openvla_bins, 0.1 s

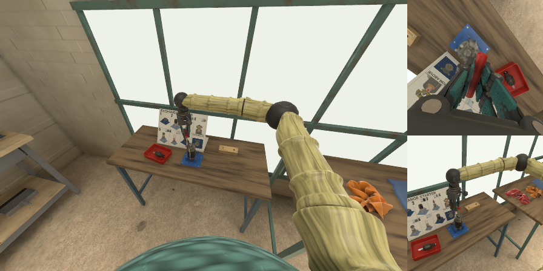R -115 -13 882, 0 76 64, -97 17 -20, 14. Camera 823, 0 -76 -64

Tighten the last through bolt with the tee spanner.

128 128 128 128 157 153 0
